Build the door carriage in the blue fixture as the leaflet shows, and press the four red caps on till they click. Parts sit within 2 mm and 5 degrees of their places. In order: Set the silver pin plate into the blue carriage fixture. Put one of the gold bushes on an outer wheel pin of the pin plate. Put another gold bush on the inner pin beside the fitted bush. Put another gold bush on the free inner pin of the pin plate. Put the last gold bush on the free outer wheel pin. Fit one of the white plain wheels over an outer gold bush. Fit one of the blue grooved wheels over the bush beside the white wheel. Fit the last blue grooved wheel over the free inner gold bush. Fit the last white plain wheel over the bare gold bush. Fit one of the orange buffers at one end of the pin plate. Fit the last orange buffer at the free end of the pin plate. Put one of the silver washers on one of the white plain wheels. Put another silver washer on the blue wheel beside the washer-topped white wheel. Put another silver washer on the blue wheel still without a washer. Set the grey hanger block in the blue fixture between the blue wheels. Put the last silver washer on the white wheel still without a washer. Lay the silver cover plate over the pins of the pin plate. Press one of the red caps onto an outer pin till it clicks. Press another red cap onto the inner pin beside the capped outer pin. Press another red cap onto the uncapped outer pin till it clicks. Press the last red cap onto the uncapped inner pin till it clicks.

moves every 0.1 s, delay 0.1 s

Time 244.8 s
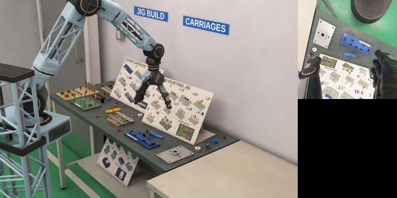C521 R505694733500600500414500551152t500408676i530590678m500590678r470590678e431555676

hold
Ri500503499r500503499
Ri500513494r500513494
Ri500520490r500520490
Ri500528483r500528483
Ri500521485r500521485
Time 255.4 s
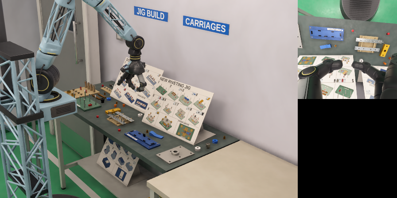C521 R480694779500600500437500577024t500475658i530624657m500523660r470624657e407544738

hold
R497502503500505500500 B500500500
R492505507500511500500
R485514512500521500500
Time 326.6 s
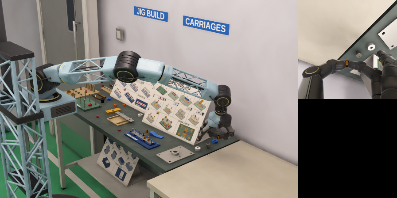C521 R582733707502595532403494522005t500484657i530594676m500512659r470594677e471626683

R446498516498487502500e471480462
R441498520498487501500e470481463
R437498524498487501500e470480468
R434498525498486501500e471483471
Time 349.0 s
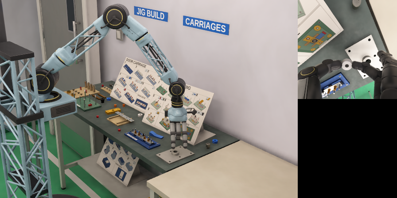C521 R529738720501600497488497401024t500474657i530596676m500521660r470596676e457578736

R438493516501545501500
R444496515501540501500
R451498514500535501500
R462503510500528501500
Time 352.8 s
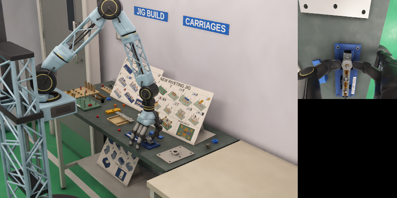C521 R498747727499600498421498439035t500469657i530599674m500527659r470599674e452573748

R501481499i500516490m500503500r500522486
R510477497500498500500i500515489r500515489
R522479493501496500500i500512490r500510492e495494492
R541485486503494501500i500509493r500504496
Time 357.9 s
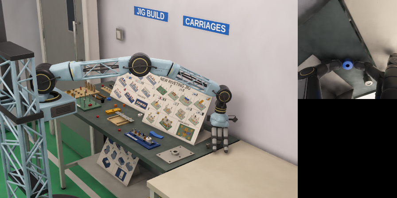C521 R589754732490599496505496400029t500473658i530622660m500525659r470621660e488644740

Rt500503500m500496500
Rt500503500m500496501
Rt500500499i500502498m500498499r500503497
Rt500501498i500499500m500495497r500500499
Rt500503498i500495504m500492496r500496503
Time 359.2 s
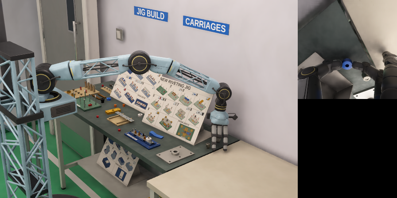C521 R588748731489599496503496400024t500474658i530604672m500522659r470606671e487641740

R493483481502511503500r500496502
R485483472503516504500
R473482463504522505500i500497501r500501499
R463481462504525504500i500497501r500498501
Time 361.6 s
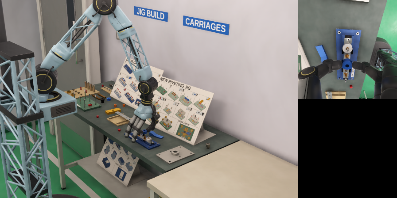C521 R492740734492599507421498438024t500474658i530594676m500522659r470595676e446568746

hold
hold
R500501499
R500502499
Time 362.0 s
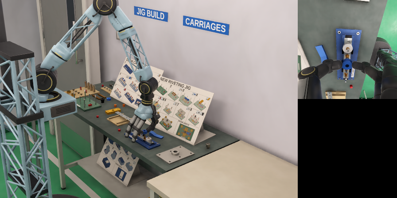C521 R492740734492599507421498438024t500474658i530594676m500522659r470595676e447568747

R501504499
R501505499
R500505499
R500505500
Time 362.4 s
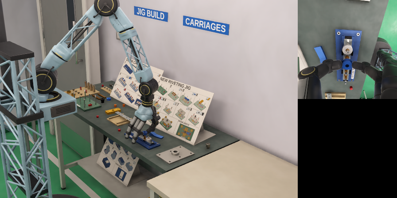C521 R492742734492599507421498438024t500474658i530594676m500522659r470595676e448569746

R500505500
R500506500
R500506500
R500506500
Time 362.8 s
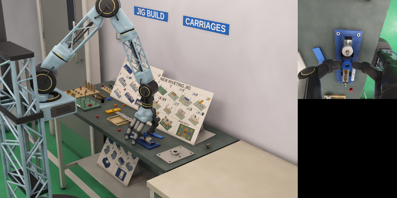C521 R492745734492599507421498438024t500474658i530594676m500522659r470595676e450571746

R500505500
R500505500
R500505500
R500505500
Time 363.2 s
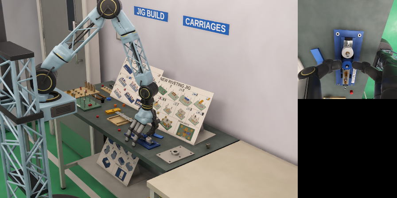C521 R492747734492599507421498438024t500474658i530594676m500522659r470595676e451573745

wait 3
Rt500503499m500494498
Rt500501500m500498500
Rt500499500m500501500
hold
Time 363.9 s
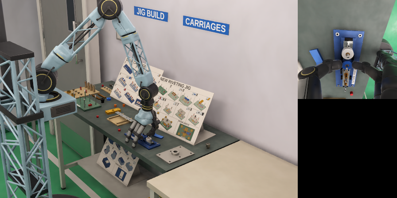C521 R492747734492599507421498438027t500473658i530594676m500523660r470595676e452573745

Rt500499499m500501499
Rt500499500
Rt500496500i500502499m500504500r500502499
R500497500t500494500i500513494m500506500r500513493
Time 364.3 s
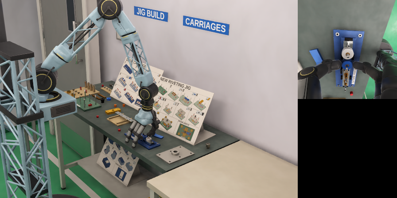C521 R492747734492599507421498438030t500472658i530594676m500525659r470595676e452573745

R500490500t500495500i500520489r500517491
R499482501t500498500r500516490e487488499
R496478508500498500500i500515490m500501500r500515490
R492479519500496500500i500511492r500513490
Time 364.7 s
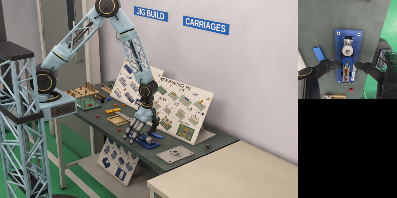C521 R492741735492599507422498438039t500468657i530615665m500530660r470614665e447569746

R485484538499492499500i500509493r500510492
R478489553499488499500
R474493562499485499500i500503497
R473496564499485499500
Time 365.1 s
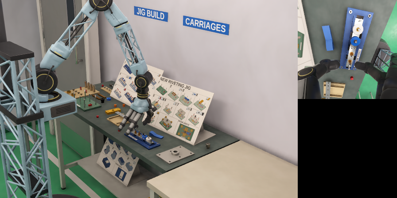C521 R484736755493600504433498426039t500468657i530624658m500530660r470624657e438563757

R473499565499485499500
R473500566500484499500
R473501566500484500500e482499531
R474501566500485499500e482500531
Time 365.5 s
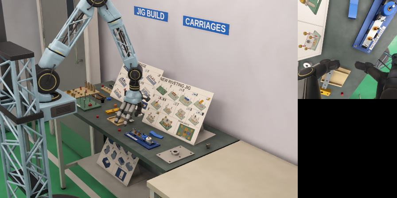C521 R473736782493600502451498413039t500468657i530624657m500530660r470624657e429561773

R474502566500485499500
R473502566500484499500
R473503566501484499500
R473503565501485499500
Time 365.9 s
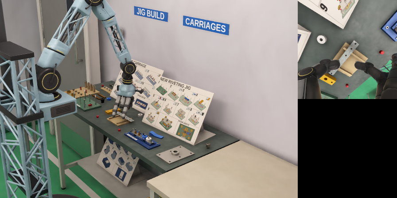C521 R462737810495600500472498404039t500468658i530624657m500530660r470624657e420563788

R474503565501485499500
R474502566500485499500e481509531
R474502566501484499500e481510529
R474503565501484499500e481511529
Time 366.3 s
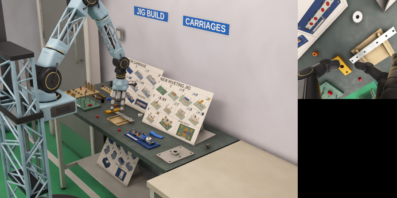C521 R449738841497600499498499400038t500468658i530624657m500530660r470624657e411566802

R474503565501485499500e481513529
R474503566501485499500e481514529
R473503565501484499500e482516529
R474504564501484499500e484517528
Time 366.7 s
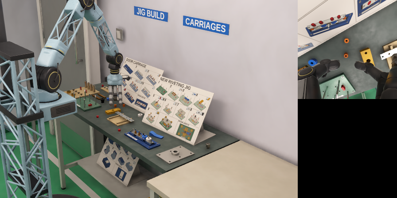C521 R439739869498600498521499402038t500468658i530624657m500530660r470624657e403573815

R476505560502486499500e486518526
R479507553502488499500e488519523
R483510542502490499500e492518519
R488512530501493499500e496516516
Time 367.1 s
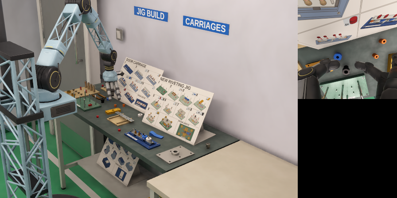C521 R431742888500600499536499407038t500468658i530624657m500530660r470624657e398581826

R494513515
R498512504501499500500
R501507500
hold
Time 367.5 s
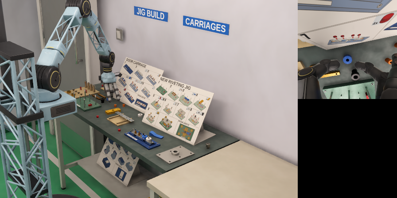C521 R430747892500600500539500408038t500468658i530624657m500530660r470624657e398585829

hold
R500500499
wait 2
R499505500t500503500m500497500
R498511499t500502500i500499501m500498500
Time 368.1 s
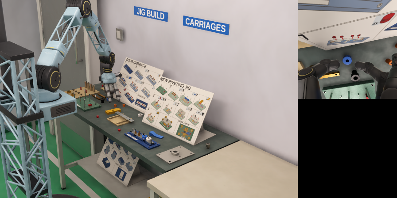C521 R429748892500600500539500408038t500469657i530624657m500529660r470624657e398586829

R499511499t500503499i500496504m500495498r500496504
R500507500t500502500i500501500m500498500r500501500
Rt500501500i500500501m500498500r500499500
R500501500t500500501i500502498m500501502r500501498
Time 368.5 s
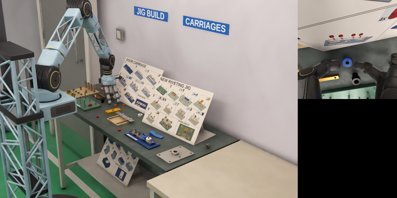C521 R429751892500600500539500408032t500471657i530624658m500526659r470623658e399588831

Rt500501500i500500499m500499500r500502498
Ri500501499m500501500r500503497
R500500500i500501499m500499500r500505496
Rt500505500m500496500
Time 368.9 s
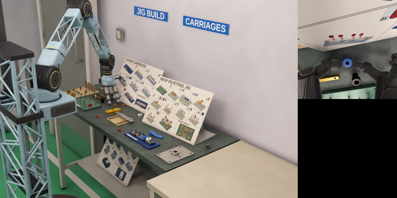C521 R429751892500600500539500408032t500471658i530624657m500526660r470620661e399588831

hold
Rm500496500
Rt500503500m500496500
Rt500503500m500496500
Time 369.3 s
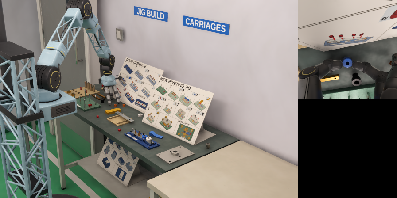C521 R429751892500600500539500408023t500476658i530625657m500522660r470623659e399588831

Rt500499500m500499500
Rt500502498i500495504m500495497r500499501
Rt500504497i500493506m500492496r500495504
Rt500503498i500492506m500495498r500494505
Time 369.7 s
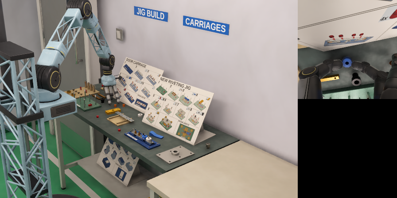C521 R429751892500600500539500408022t500475658i530621660m500521659r470621660e399588831

Rt500505498i500492506m500493498r500494505
Ri500492506m500492497r500493505
Rt500506498i500493505m500491497r500495504
Rt500507497i500492505m500490496r500496503
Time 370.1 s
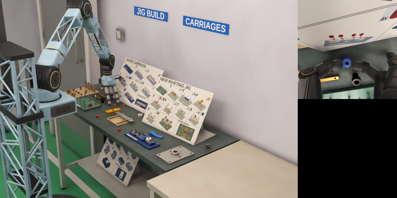C521 R429751892500600500539500408022t500475658i530612667m500520660r470613667e399588831

Ri500492505r500495503
R500499500t500508496i500492505m500489495r500497502
R500493500i500492504m500488495r500496502
R500486499i500492504r500495503
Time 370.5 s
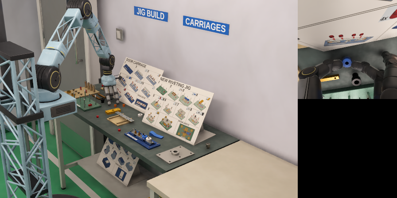C521 R429751892500600500539500408022t500476658i530604672m500520660r470609669e398587830

R503481494500501500500i500493503r500494503
R507480485500503500500r500494503
R514482468500508500500r500494503
R520483451500512500500i500499501r500494503
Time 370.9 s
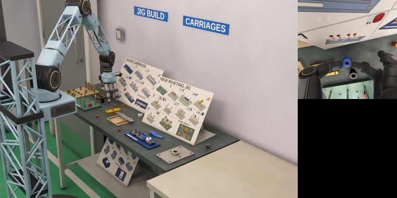C521 R432742885500600500533500406022t500476658i530596675m500520660r470601673e398580824

R524487440499515500500
R525490435499516500500i500499501r500496502e513477470
R525493435499517500500
R525494433500517500500
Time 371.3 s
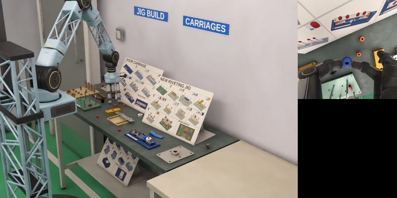C521 R442738859501600500511500401022t500476658i530595676m500520660r470596676e403570812

R525495434500517500500
R525496434499517501500
R525496434499517501500
R525496433499517500500e518489468
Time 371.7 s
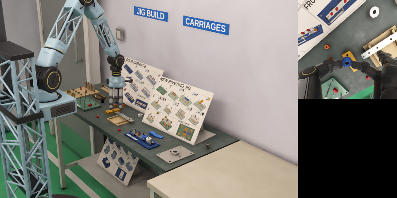C521 R452736831500600500486500401022t500476658i530595676m500520660r470596676e410563799

R525496433499517500500
R524496433499516500500
R525496434500517500500
R525496434500517500500
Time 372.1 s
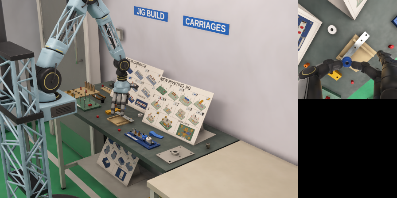C521 R462734803500600500462500408022t500476658i530595676m500520660r470596676e417559784

R525497433499517500500
R525497434499517500500
R524497434499517500500e518498467
R525497433500517500500e518499466
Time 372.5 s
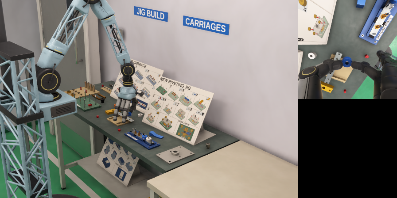C521 R471733779500600500443500418022t500476658i530595676m500520660r470596676e425558770

R524499436500516500500e517502470
R522501441499515500500e517504474
R519504450499513500500e517506479
R515507461499510500500
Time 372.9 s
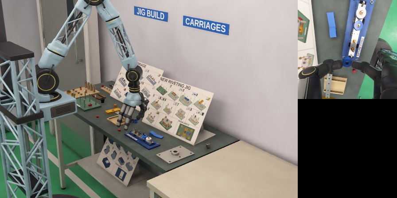C521 R482733750500600501424500435021t500476658i530595676m500520660r470596676e432559758

R508510478
R503511492499502499500
R500508499
hold
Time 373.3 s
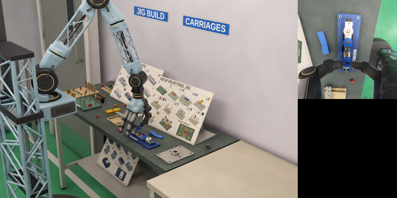C521 R484737744500600500421500439021t500476658i530595676m500520660r470596676e437562755

R500500500500500500500
R500499500
hold
hold
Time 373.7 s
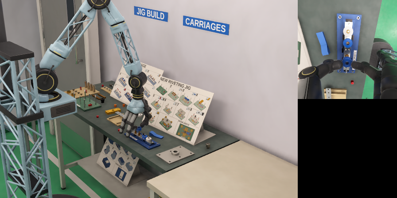C521 R484737744500600500421500439021t500476658i530595676m500520660r470596676e437562756

hold
R500501500
R500503500
R500504499
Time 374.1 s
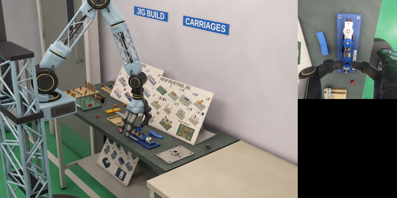C521 R484738744500600500421500439021t500476658i530595676m500520660r470596676e438562756

R501505499
R500506500501500500500
R500506500
R500505500
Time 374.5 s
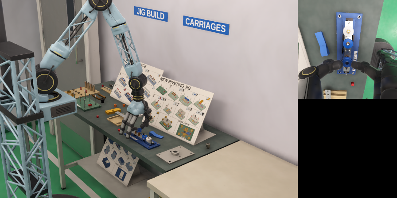C521 R484740744500600501421500439021t500476658i530595676m500520660r470596676e440564754

R500505500
R500506500
R500506500
R500505500
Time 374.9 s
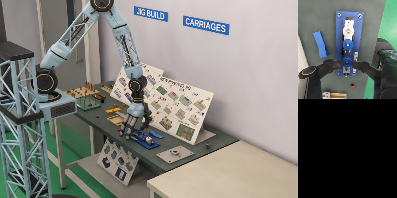C521 R484743744500600501421500439021t500476658i530595676m500520660r470596676e442565754

R500505500
R500505500
R500505500
R500503500
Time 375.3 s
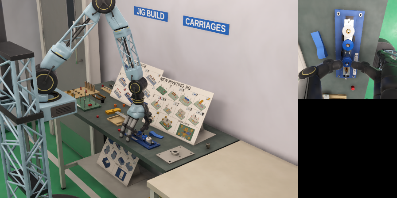C521 R484745744500600501421500439021t500476658i530595676m500520660r470596676e444567753

hold
R500500500
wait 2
Rt500504498m500494497
Rt500499500m500499500
Rm500501500
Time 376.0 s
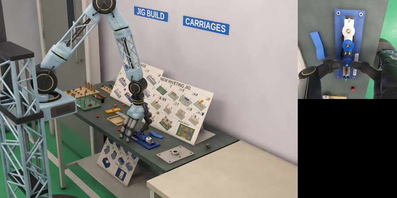C521 R484745744500600501421501439022t500475658i530595676m500520660r470596676e444567753

hold
Rt500498500m500502500
Rt500496500i500514493m500505500r500513493
Rt500493500i500519489m500508500r500517490
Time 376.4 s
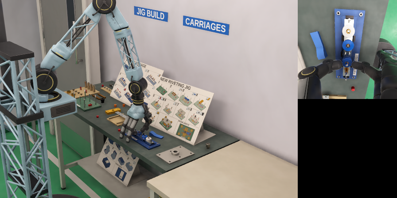C521 R484745744500600501421501439026t500474658i530598675m500522660r470598675e444567753

R500497500i500522486r500520487
R500490500i500515489r500516489
R499483502500498500500i500511491r500512491
R496482507499488500500i500507494r500507494
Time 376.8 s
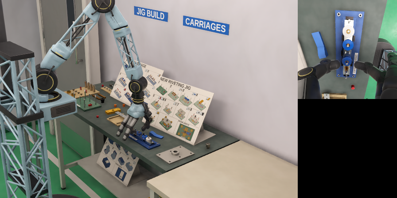C521 R484741744500600501421501438037t500468658i530620661m500529660r470621660e441565754

R492485512498476500500
R487489520498463500500r500503497
R484491525498454500500i500501499r500505496e485489499
R483493527498450499500t500501500e486490498
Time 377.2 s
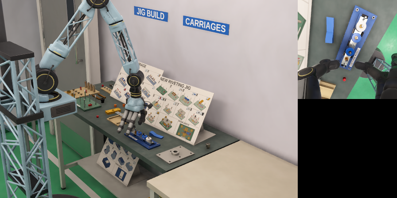C521 R478735753501600498469498405038t500468658i530624657m500529660r470623658e434560756

R483495527499449499500r500503497
R483495528499449499500
R483495528499449498500
R484495528500450498500
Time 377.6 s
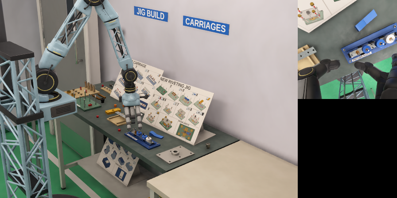C521 R472733765505600499543496410037t500468658i530624657m500529660r470625657e428556756

R483496527500450498500
R484496527501450498500
R484496527501449498500
R486497527501449499500
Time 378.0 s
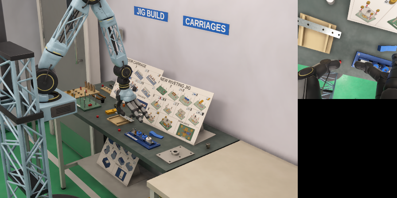C521 R466732775507600503589495455037t500468658i530624657m500529660r470625657e425554754

R486498527502450499500e507501478
R487498527502450500500e513504473
R489498528503450500500
R494501530503450501500
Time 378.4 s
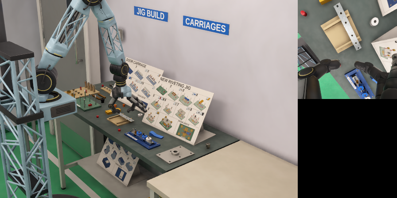C521 R460731789503599510593494537037t500468658i530624657m500529660r470625657e429555745

R498503531503450502500
R503505532502449503500
R507507533502450503500e547537470
R511508533502452504500e550544476
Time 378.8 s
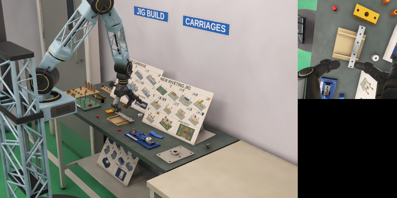C521 R460732801493599511551494586037t500468658i530624657m500529660r470625657e445566735

R514509533501453504500e548547485
R516510533500454504500
R517511533500454503500
R519511532499454503500
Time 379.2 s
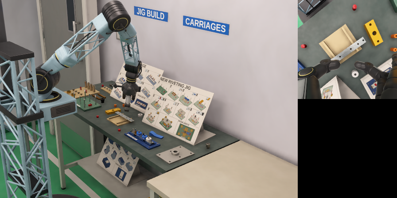C521 R467736815482598503485495599037t500469658i530624657m500529660r470625657e463586732

R520511530498453502500e531546522
R521511525498457502500
R521510516499463501500
R521508506500471500500
